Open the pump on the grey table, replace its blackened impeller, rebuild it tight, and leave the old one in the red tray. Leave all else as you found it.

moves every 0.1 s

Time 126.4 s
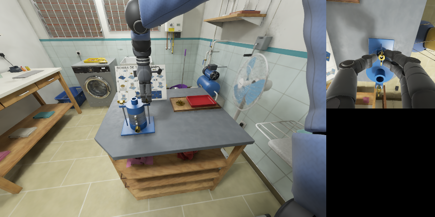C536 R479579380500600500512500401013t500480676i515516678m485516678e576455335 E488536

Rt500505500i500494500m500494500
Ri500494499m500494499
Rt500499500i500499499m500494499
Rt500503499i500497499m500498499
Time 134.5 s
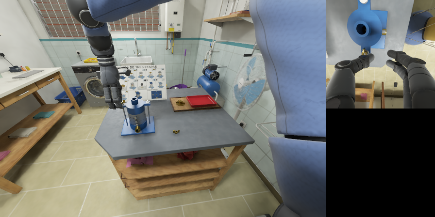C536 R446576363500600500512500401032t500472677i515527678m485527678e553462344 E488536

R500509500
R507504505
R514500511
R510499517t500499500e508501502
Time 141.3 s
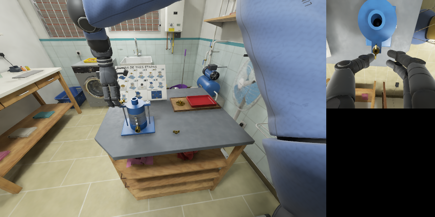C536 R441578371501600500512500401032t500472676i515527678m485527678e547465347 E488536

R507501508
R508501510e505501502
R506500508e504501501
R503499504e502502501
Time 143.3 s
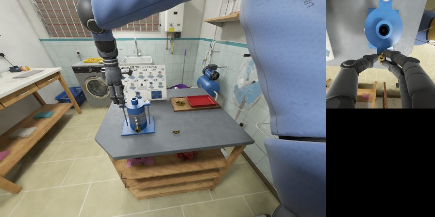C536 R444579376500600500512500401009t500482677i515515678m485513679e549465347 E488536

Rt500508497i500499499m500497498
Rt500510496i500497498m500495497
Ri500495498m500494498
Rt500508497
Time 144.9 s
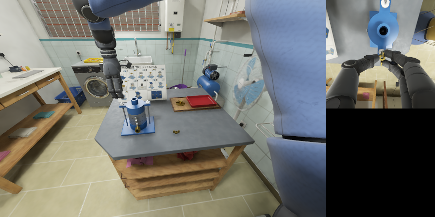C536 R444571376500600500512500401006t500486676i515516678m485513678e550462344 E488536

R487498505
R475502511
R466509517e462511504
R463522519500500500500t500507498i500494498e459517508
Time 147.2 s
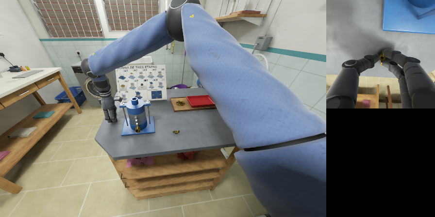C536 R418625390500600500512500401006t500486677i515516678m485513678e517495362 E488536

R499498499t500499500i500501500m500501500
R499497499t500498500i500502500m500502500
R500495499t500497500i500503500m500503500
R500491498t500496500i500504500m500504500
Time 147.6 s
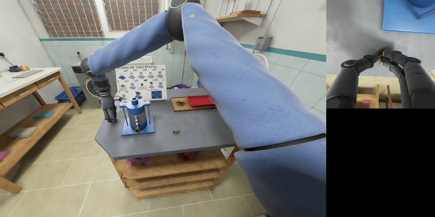C536 R418624390500600500512500401011t500483677i515518678m485515678e517495361 E488536

R499484498t500488500i500512500m500512500
R499472499t500482500i500517500m500518500
R500461500i500512500
R500453499
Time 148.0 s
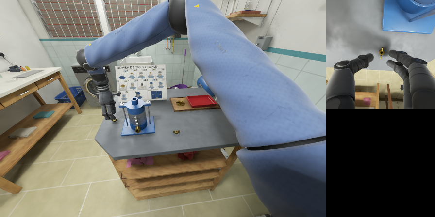C536 R418613390500600500512500401042t500467677i515533678m485531678e519489359 E488536

R500449498e501474483
R503448497m500501500e503473482
R508450496e507474483
R516452494
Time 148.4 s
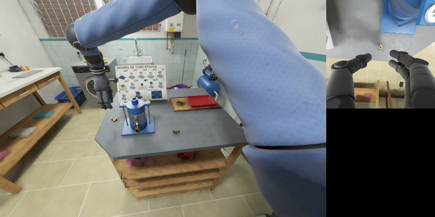C536 R420591389500600500512500401047t500464677i515534678m485534678e523476351 E488536

R524455492
R531459491
R536465489
R541474487e539482491
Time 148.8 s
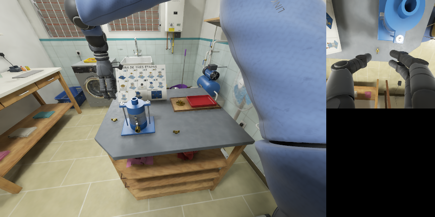C536 R433573386499600501512501401047t500464677i515534678m485534678e537466346 E488536

R545482486e542485492
R547489485
R546494486499499499500
R539496488
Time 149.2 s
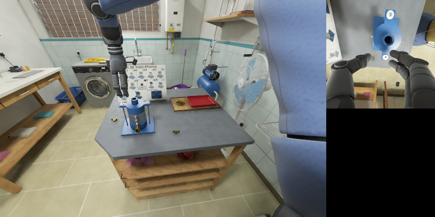C536 R453568380499600501513501401047t500464677i515534678m485534678e557460343 E488536

R530498490
R517503493
R507506496
R501505498
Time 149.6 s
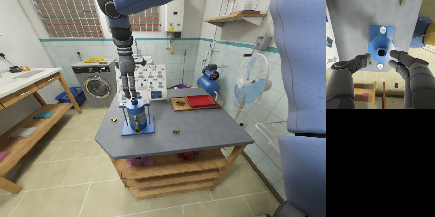C536 R461569378500600500513500401047t500464677i515534678m485534678e566461343 E488536

hold
hold
hold
hold
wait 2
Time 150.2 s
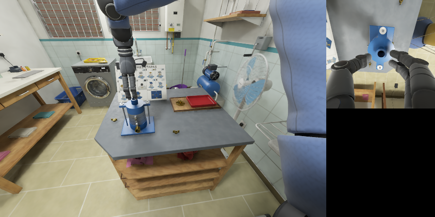C536 R462570377500600500513500401047t500464677i515534678m485534678e566461343 E488536

R500503499e500501501
R500508499501501500500
R500514499
R499519499500500500500
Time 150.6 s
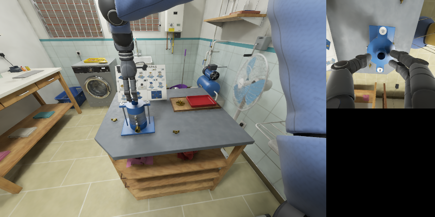C536 R462574378500600500512500401047t500464677i515534678m485534678e566462344 E488536

R499518499
R499513499
R499508498
R500506498
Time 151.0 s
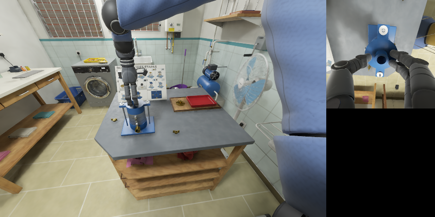C536 R462580377500600500513500401047t500464677i515534678m485534678e565465347 E488536

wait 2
R499500499
hold
Rt500505500i500496500m500495500
Ri500495500
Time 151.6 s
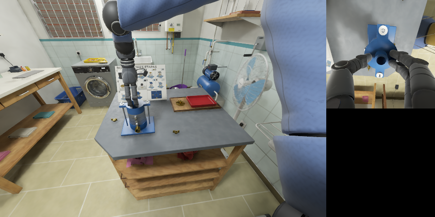C536 R462581377500600500513500401044t500466677i515532678m485533678e565466348 E488536

R499499499t500505500m500495500
Rt500505500i500495500m500495500
Rt500505500i500495500m500495500
Rt500505500i500495500m500495500
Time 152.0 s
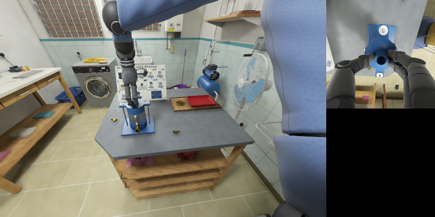C536 R462581377500600500513500401032t500472677i515526678m485527678e565466348 E488536

Rt500505500i500495500m500495500
Rt500501500i500495500m500495500
Ri500499500m500495500
Rt500504499i500498499m500498499
Rt500511497i500494498m500495498
Rt500516494i500489496m500491496
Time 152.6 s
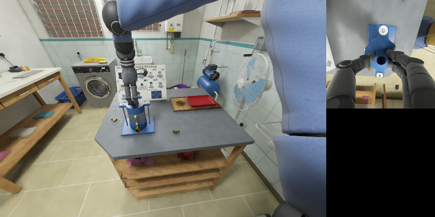C536 R462581378500600500513500401026t500475677i515523678m485523678e565466347 E488536

Rt500517494i500488496m500489496
Rm500488496
Ri500488496
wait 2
R499494499
R499488499
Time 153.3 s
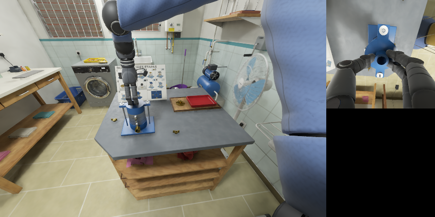C536 R462580377500600500513500401025t500475676i515523678m485523678e565466347 E488536

R499479498e501490491
R499471498e500486488
R499466498e500487487
R499469498e500489489
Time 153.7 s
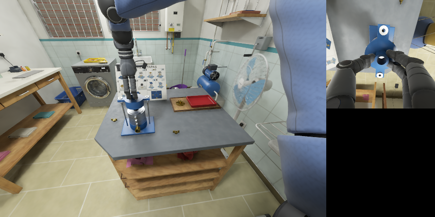C536 R462570377500600500513500401025t500475676i515523678m485523678e566460342 E488536

R499477499e499492492
R499485500e498495495
R499493499e499499498
Re499500500
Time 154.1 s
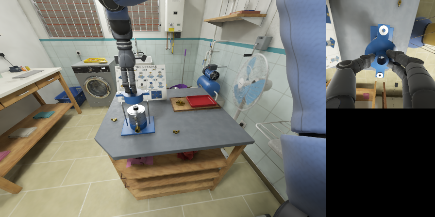C536 R462563378500600500513500401025t500475676i515523678m485523678e566458339 E488536

hold
hold
R496497505
R493497513
R487499524
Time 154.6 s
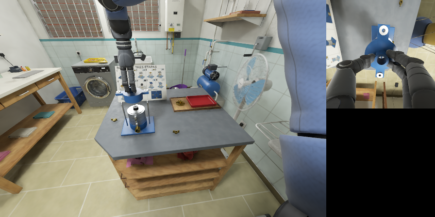C536 R460563380500600500513500401025t500475676i515523678m485523678e564458340 E488536

R482501535
R478504542e465510510
R477508544e462512511
R477514544e462517514
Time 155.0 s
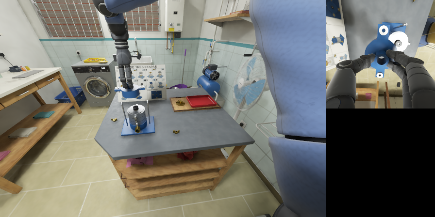C536 R452566398500600499513499401025t500475676i515523678m485523678e549462344 E488536

R479520543e464522516
R481528539e467526518
R483534533e472529519
R487541524e481531521
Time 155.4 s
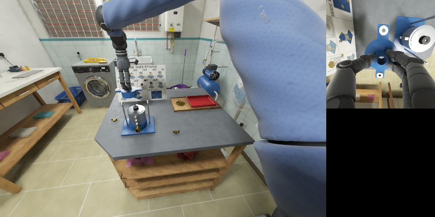C536 R444578415500600499513499401025t500475676i515523678m485523678e535472351 E488536

R491547516e489531521
R495549509501501501500e495531521
R497548503e498530520
R498542501e499526517
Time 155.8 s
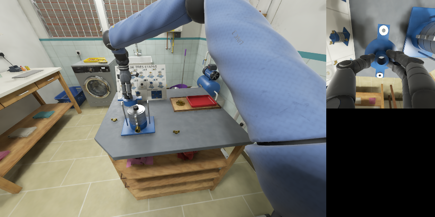C536 R442600420500600499512499401025t500475676i515523678m485523678e532484359 E488536

R499533500
R500523499501500500500
R500515499
R499509498
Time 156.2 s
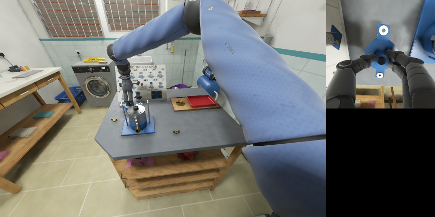C536 R441612421500600500512500401025t500475676i515523678m485523678e532491363 E488536

R499506498
R499503499
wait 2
Rt500512496i500491497m500491497
R500498499t500504499i500497499m500497499
R500497499t500499500i500501500m500501500
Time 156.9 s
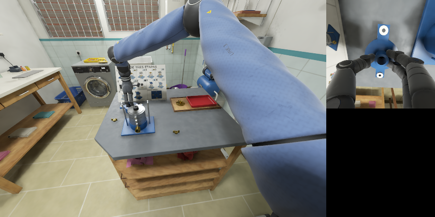C536 R441614421500600500512500401026t500475676i515524678m485523678e532492364 E488536

R500495499t500498500i500502500m500502500
R499489498t500497500i500503500m500503500
R499482497500501500500t500496500i500504500m500504500
R501472494500504500500t500491500i500508500m500509500
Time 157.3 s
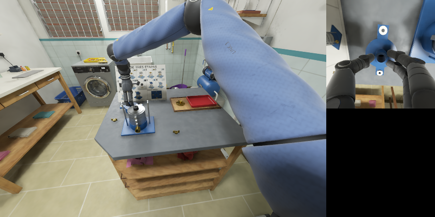C536 R441610421500600500511500401033t500471677i515527678m485526678e532490362 E488536

R504464491500511500500t500493500
R507461484500525500500i500505500e513486493
R509464479500538500500e517490496
R510466475499543500500e520494499
